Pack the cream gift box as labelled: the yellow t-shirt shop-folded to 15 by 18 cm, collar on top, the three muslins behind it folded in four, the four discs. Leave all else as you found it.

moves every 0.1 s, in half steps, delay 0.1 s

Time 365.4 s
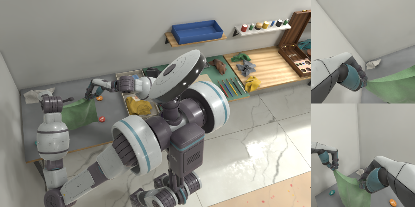C552 R436810497445579472433479571000t523554653i531568656m505558653e582827522 L384809476489598513562517424000t520450653i530436655m504442653e419828358

hold
hold
hold
hold
hold
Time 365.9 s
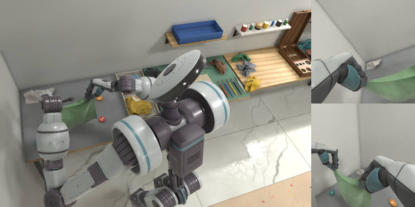C552 R436810497445579472433479571000t523554653i531568656m505558653e582827522 L384809476489598513562517424000t520450653i530436655m504442653e419828358

hold
hold
hold
hold
hold
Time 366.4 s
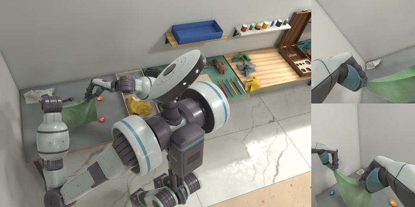C552 R436810497445579472433479571000t523554653i531568656m505558653e582827522 L384809476489598513562517424000t520450653i530436655m504442653e419828358

hold
hold
hold
hold
hold
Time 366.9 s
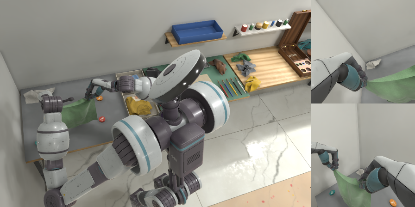C552 R436810497445579472433479571000t523554653i531568656m505558653e582827522 L384809476489598513562517424000t520450653i530436655m504442653e419828358

hold
hold
hold
hold
hold
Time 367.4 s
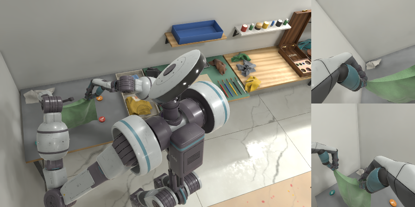C552 R436810497445579472433479571000t523554653i531568656m505558653e582827522 L384809476489598513562517424000t520450653i530436655m504442653e419828358

hold
hold
hold
hold
hold
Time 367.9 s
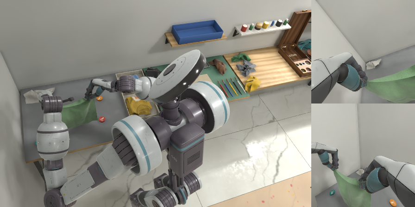C552 R436810497445579472433479571000t523554653i531568656m505558653e582827522 L384809476489598513562517424000t520450653i530436655m504442653e419828358

L500502498
R496506494 L496508496
R493514489 L493518491
R487524487 L487530487
R485528489 L483536487
R486534497e501510490 L486540497
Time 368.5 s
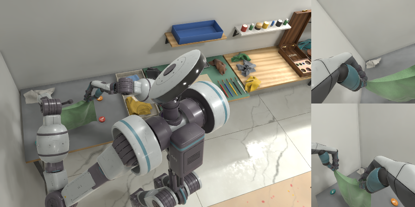C552 R434814495445579472433479571000t523554653i531568656m505558653e581829520 L382814474489599513562517424000t520450653i530436655m504442653e422829353

R489538509e509506493 L489542509
R488542531e514502499 L488544529
R483542547e512498503 L481544547
R478546561e510494507 L478544559
R475544564e505490508 L475542564
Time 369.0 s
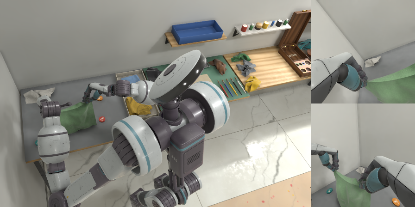C552 R430824502446579472433479571000t523554653i531568656m505558653e583829520 L378825482489599513562517424000t520450653i530436655m504442653e424832358

R476540560498500500500e501488512 L478540561500502500500
R478538555498500498500 L478538555498504500500
R480538551500498498500 L480538549496506498500
R480536549500496496500 L480534549496508498500
R480536549500496496500 L480536549496508498500
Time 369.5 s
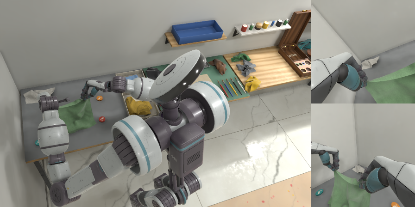C552 R424834516448580471431481570000t523554653i531568656m505558653e582826523 L373834496491599511560514421000t520450653i530436655m504442653e422833369

R480536549500496496500 L480536549496508498500
R480534549500496498500 L480534549496508498500
R482534549498496498500 L482534549496508498500
R483534547498496496500e487478519 L481534547496506496500
R481534547e482476521 L481534547496508496500
